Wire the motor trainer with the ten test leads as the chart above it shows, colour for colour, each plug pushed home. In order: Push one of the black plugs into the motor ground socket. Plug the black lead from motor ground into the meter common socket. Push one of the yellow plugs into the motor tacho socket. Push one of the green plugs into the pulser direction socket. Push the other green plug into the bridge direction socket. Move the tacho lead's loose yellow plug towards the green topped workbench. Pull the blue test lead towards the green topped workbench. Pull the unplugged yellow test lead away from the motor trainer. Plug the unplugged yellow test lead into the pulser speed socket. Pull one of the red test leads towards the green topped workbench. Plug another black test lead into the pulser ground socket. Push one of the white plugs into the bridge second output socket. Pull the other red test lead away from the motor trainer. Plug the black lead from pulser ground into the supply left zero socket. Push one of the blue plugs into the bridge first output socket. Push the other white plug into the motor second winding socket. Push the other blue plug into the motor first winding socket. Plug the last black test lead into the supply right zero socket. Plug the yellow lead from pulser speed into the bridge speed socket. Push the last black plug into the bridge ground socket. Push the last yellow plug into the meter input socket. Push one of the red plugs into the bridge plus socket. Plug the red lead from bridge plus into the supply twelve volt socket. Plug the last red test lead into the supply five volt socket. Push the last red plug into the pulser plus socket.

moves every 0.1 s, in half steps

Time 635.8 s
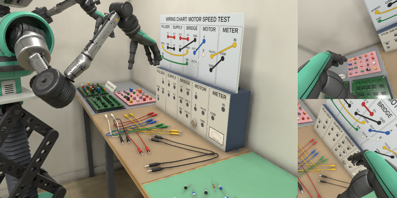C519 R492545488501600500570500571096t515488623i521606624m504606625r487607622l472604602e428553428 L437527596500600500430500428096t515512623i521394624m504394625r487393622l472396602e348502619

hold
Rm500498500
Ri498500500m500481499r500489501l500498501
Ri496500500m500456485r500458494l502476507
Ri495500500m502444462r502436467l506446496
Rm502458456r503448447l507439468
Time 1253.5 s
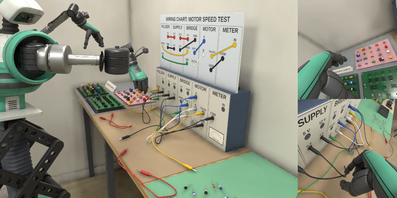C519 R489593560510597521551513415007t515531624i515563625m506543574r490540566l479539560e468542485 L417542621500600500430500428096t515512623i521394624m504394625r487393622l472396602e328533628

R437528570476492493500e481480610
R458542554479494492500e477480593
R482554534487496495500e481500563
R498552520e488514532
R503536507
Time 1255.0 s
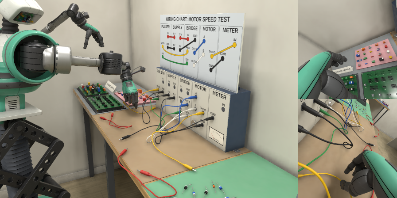C519 R480618571511599503523501403007t515531624i515563625m506543574r490540566l479539560e458550514 L417542621500600500430500428096t515512623i521394624m504394625r487393622l472396602e328533628

R493546503
R497542501
R498532499e494508506
R500518500
hold
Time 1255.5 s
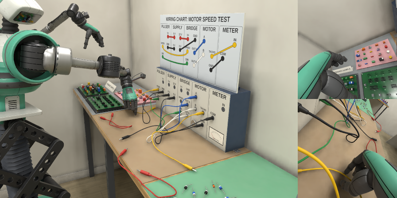C519 R479626571510599503522500402007t515531624i515563625m506543574r490540566l479539560e455554517 L417542621500600500430500428096t515512623i521394624m504394625r487393622l472396602e328533628

hold
hold
Rt500505500i501495500
hold
hold
Rt500504500i500495500
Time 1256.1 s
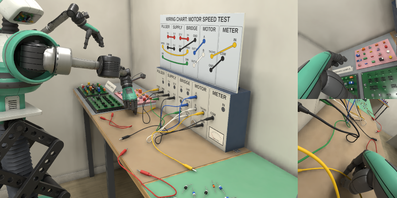C519 R479626571510599503522500403000t515535624i516558625m506543574r490540566l479539560e455554517 L417542621500600500430500428096t515512623i521394624m504394625r487393622l472396602e328533628

Rt500504500i500495500
Rt500504500i500495500
Rt500504500i501495500
Rt500504500i501495499
Rt500505500i501494499
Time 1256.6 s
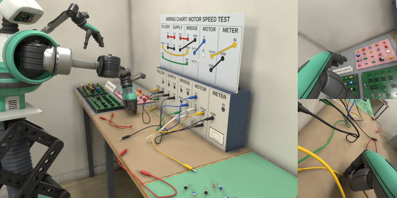C519 R479626571510599503522500403000t515539625i517553626m506543574r490540566l479539560e455554517 L417542621500600500430500428096t515512623i521394624m504394625r487393622l472396602e328533628

Rt500506499i501494498
Rt500507499
Rt500506498
Rt501514496i502488496m500500498r500501498l500500498
Rt502521493i503482493m500500497r500500497
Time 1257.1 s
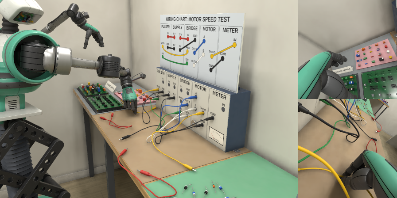C519 R479626571510599503522500403000t515539626i517551626m506544573r490540565l478539559e455554517 L417542621500600500430500428096t515512623i521394624m504394625r487393622l472396602e328533628

Rt502523491i503480491m500500497l501500497
Rm500500497r500500497
Rm500500497r500500497l501501498
Rt502521492m500500497l501501498
Rm500500497r500500497l500500498
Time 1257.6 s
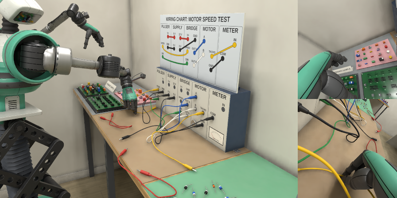C519 R479626571510599503522500403000t515541625i518552626m506544568r490540561l479540555e455554517 L417542621500600500430500428096t515512623i521394624m504394625r487393622l472396602e328533628

Rm500500497l500500498
Rm500500497r500501497l500500498
Rm500500497l500501498
R492496493500494500500t502523491i503478490m500500497r500501498l500501498
R477492484500484500500t502524490i503477489m500501498r500501498
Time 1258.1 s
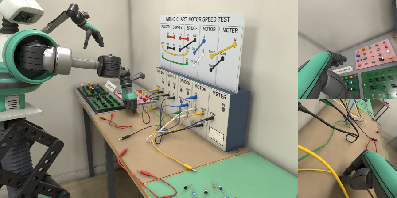C519 R478626570510599503525500403000t515541625i517552626m506544564r490541557l478541552e456554516 L417542621500600500430500428096t515512623i521394624m504394625r487393622l472396602e328533628

R466490475499474502500r500501499l500501499
R459492471498470503500m500501499r500502499l500501499
R457494470498472503500
R456498469498476503500
R457500470498480503500
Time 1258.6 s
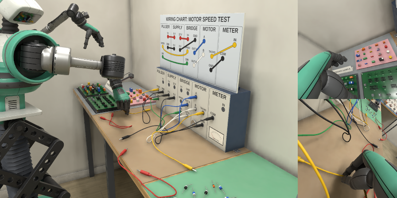C519 R469624564508600504545500411000t515541625i517552626m506545563r490543556l478542551e461552506 L417542621500600500430500428096t515512623i521394624m504394625r487393622l472396602e328533628

R456502472498480503500e512494477
R458500473498482503500e510492480
R461500472498482503500
R468500479499486502500
hold
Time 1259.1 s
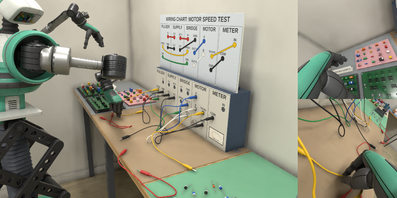C519 R458625557505600504559500420000t515541625i517552626m506545563r490543556l478542551e463552501 L417542621500600500430500428096t515512623i521394624m504394625r487393622l472396602e328533628

hold
hold
R500498500499500502500
hold
hold
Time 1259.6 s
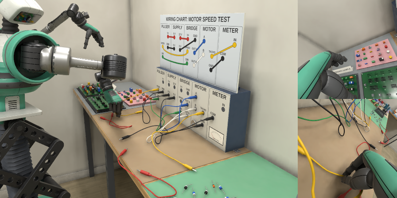C519 R458625557504600504559500420000t515541625i517552626m506545563r490543556l478542551e463552501 L417542621500600500430500428096t515512623i521394624m504394625r487393622l472396602e328533628

R500504500t502523491i504477490
R500508500t501515494i502486494m500499503r500499502l500499501
R500508500t501498498i500503499m500499506r500499503l501498505
R500506500t500488499i498515500m500499510r500498508
Rt500485500i498517500m500500509r500499505
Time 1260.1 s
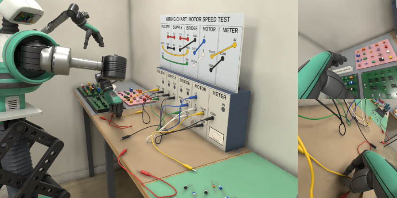C519 R458627557504600504559500420001t515535624i516559625m506543571r490541561l478540555e463552501 L417542621500600500430500428096t515512623i521394624m504394625r487393622l472396602e328533628

R500498500t500486500m500500505l500500502
R509490505501502498500t500494500i499505500m500500502r500500502l500500502
R522482511t500499500i500501500
R535476519502504497500r500500502l500500502
R543474526503506495500r500500502
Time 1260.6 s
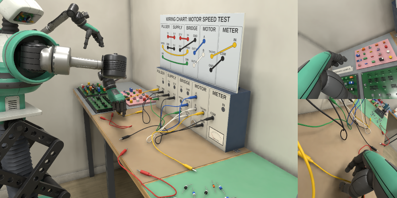C519 R463623560506600504558500418015t515526624i515568625m506544574r490541565l478540558e463551501 L417542621500600500430500428096t515512623i521394624m504394625r487393622l472396602e328533628

R544478531503506495500
R543484533502506497500l501499501
R538490530502504497500e493490524
R530492525502504497500
R517494515
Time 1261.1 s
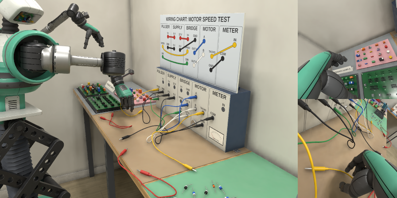C519 R473620567509599506554500416014t515526625i515568625m506544574r490541566l479539559e462549506 L417542621500600500430500428096t515512623i521394624m504394625r487393622l472396602e328533628

hold
hold
hold
hold
R510502503500488500500t500502500i500498500
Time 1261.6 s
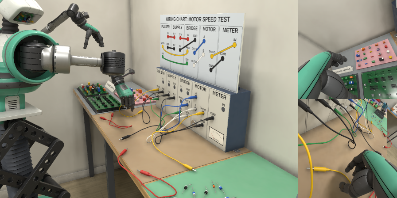C519 R473619567509599506554500416014t515526625i515568625m506544574r490541566l479539559e462549507 L417542621500600500430500428096t515512623i521394624m504394625r487393622l472396602e328533628

R520502510500474500500
R525502513500468500500t501507499i501494499m500500499r500500499l500500499
R524502514500466500500t500502500i500498500m500500501r500499500l500500501
R526504515500466500500t500504499i500496499m499500500l500500501
R527502514501466498500t501510497i501490497m500500498r500500498l500500499
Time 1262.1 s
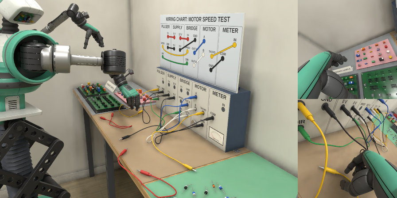C519 R479620571507599508574500433008t515531624i516564625m506543574r490540566l479539560e463547505 L417542621500600500430500428096t515512623i521394624m504394625r487393622l472396602e328533628

R527502514503468499500t500501500i500498500m500501500r499500500l500500499
R525506513502472501500t501506498i501494498m500500499r500501499l500500498e505490491
R521518512500484500500t499494502i499505502m500500502r500500502l500500501
R517528510r500500501
R510530506t499495502i499505502m500500501
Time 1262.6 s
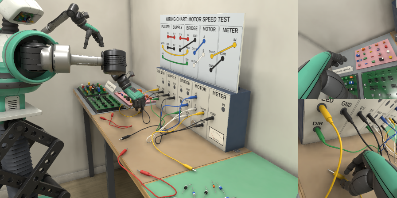C519 R485624574506599509585500448004t515533624i516561625m506544574r490540566l478539559e463547504 L417542621500600500430500428096t515512623i521394624m504394625r487393622l472396602e328533628

R503524502
R500512500
hold
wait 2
Rt500504500i500497500
Rt500506500i500495500
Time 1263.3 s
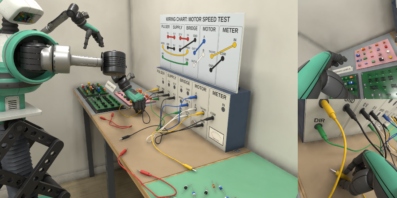C519 R485627574506599509585500448007t515531625i515562626m506544574r490540566l478539560e463548504 L417542621500600500430500428096t515512623i521394624m504394625r487393622l472396602e328533628

Ri501494500
Rt501508499i501493499
R502504497500500500500t501508499i501494500
R502504497t501505498i500498499
Rt501509497i501494497m500500499r500500499l501500499
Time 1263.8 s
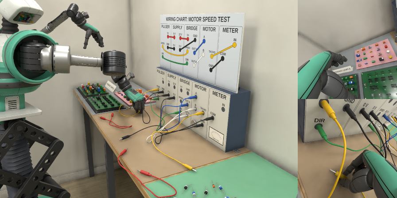C519 R485627574506599510585500448001t515534625i516557626m506544574r490540566l478539560e463548504 L417542621500600500430500428096t515512623i521394624m504394625r487393622l472396602e328533628

Rt501511496i501491496m500500497r500500497l501500497
Rt501511497
Ri501492498m500500497r500500497l501500497
Rm500500497r500500497l501500497
hold
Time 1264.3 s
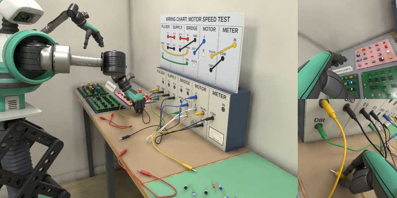C519 R485627574506599510585500448001t515535625i516556626m506544570r490540561l479539555e463548504 L417542621500600500430500428096t515512623i521394624m504394625r487393622l472396602e328533628

Rm500500497r500500497l500500498
hold
Rm500500497r500501497l500501498
hold
Rm500500497
Rt501512497i502491497m500500497r500501499l500501499
R501502498t501513496i502490496
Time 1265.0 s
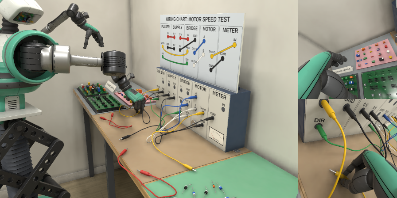C519 R485627574506599510585500448000t515535625i516556626m506544564r490541557l479541552e463548504 L417542621500600500430500428096t515512623i521394624m504394625r487393622l472396602e328533628

R501500498i502489496m500501498l500501499
Rr499501499l500501499
R501498498
R501494498
R500492500
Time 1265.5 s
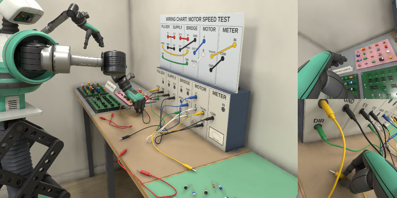C519 R486626574506599510585500448000t514535625i516556626m506545563r490542556l478542551e463548504 L417542621500600500430500428096t515512623i521394624m504394625r487393622l472396602e328533628

R500486500
R497480498r500501499
R492470490500506500500
R485462479503514499500
R482452464504520500500e513476470
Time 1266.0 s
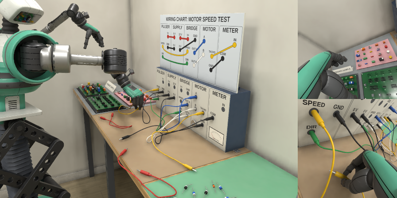C519 R483619571507599511582500443000t514535625i516556626m506545563r490543556l478542551e464546502 L417542621500600500430500428096t515512623i521394624m504394625r487393622l472396602e328533628

R485446451506524501500
R490446438508526502500
R497448431511528504500
R502452427514528504500
R509454426514526504500
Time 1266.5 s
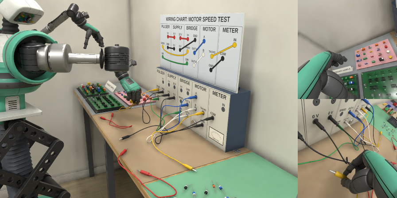C519 R482606555508598519567509426000t514535625i516556626m506545563r490543556l478542551e468541486 L417542621500600500430500428096t515512623i521394624m504394625r487393622l472396602e328533628

R522460427516520500500
R536468428517516499500e497484407
R543476428518512497500e490486403
R546478430519512495500
R550480432519512492500
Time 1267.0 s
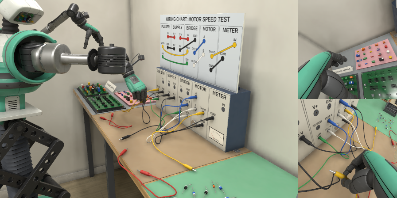C519 R492599538514593533557520420000t514535625i516556626m506545563r490543556l478542551e467538462 L417542621500600500430500428096t515512623i521394624m504394625r487393622l472396602e328533628

R555484439520512491500
R564498455523510488500
R573512471524510487500
R577520483524508484500t503512496
R573520490522508483500
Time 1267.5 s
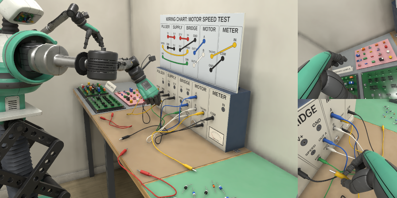C519 R508599530526584548553529420000t514535625i516556626m506545563r490543556l478542551e462539447 L417542621500600500430500428096t515512623i521394624m504394625r487393622l472396602e328533628

R561518492518508485500
R548514494515506490500
R528508496509504493500t501513496
hold
R500500500501500498500
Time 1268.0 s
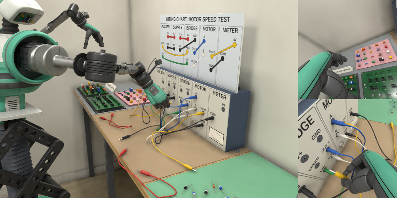C519 R519602528535576555552533421000t514535625i516556626m506545563r490543556l478542551e461541445 L417542621500600500430500428096t515512623i521394624m504394625r487393622l472396602e328533628

hold
hold
R509498505495502513500
R517496510488504523500e519488539
R521492515484506530500
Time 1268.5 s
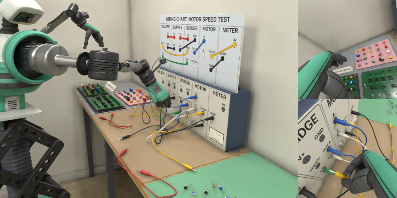C519 R520602529527582551547534419000t514535625i516556626m506545563r490543556l478542551e462540449 L417542620500600500430500428096t515512623i521394624m504394625r487393622l472396602e328533628

R521492515483506532500
R520494514485506533500
R522494513487506530500
R522494513489504522500
R524496514495502513500
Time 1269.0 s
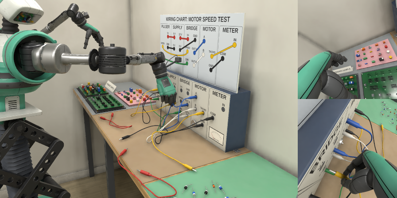C519 R525601532509591541535535413000t514535625i516556626m506545563r490543556l478542551e467538464 L417542621500600500430500428096t515512623i521394624m504394625r487393622l472396602e328533628

R521498512
R516500508
R510498503
hold
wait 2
R503500499
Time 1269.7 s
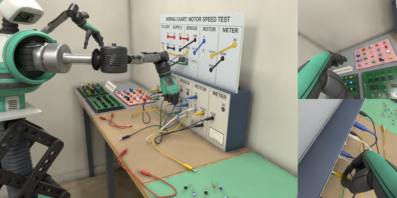C519 R528601534507591540534535413000t514535625i516556626m506545563r490543556l478542551e468538468 L417542621500600500430500428096t515512623i521394624m504394625r487393622l472396602e328533628

R504500500
R503500502501498494500
R501502503504498489500
R501504503505498487500
R500506504504498489500
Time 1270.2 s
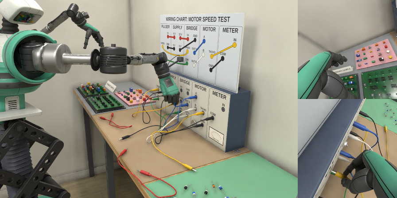C519 R529601534512590542537535414000t514536624i516557626m506545563r490543556l478542551e468539466 L417542620500600500430500428096t515512623i521394624m504394625r487393622l472396602e328533628

R500504504502498492500
hold
hold
hold
Rt502510497i501491497
R502500504t502508498i501492498r500500501
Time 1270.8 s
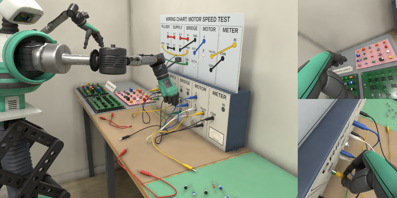C519 R529602535515589543539534415000t514536624i516557626m506545563r490543556l478542551e467539465 L417542620500600500430500428096t515512623i521394624m504394625r487393622l472396602e328533628

R504502505t502506498i501494498m500499502l501499501
R506502506t502505499i501494498m500499503r500499503l501499502
R506502506i501494498m500499504r500499503l501499503
R506502506m500500504r500499503l500499503
R507502504t502504499i501495499r500499503l500499503
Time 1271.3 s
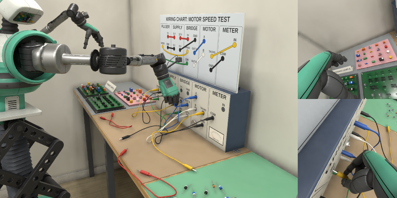C519 R529602535515589543539534415000t513536625i516558626m507544568r490541560l479540554e468539466 L417542620500600500430500428096t515512623i521394624m504394625r487393622l472396602e328533628

Rm500500503
Rr500500502
Rm500500502l501500501
Rr500500501
Rm500500501r500500501l500500501
R501502503
R502502504m500500501l500500501
Ri501495498
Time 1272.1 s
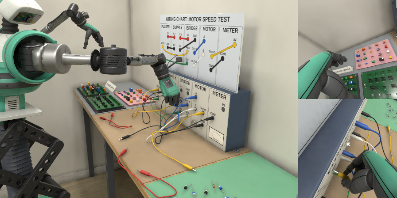C519 R530602536515589543539534415000t513536624i516559626m507544571r490541563l478540557e468539467 L417542620500600500430500428096t515512623i521394624m504394625r487393622l472396602e328533628

hold
hold
hold
R502498501501502503500t502506499i501493498r500499501
R502494501499502506500t503514496i502485495m500500499r500499500
R503492499497502510500t504524491i504475490m500500497r500500498l500500498
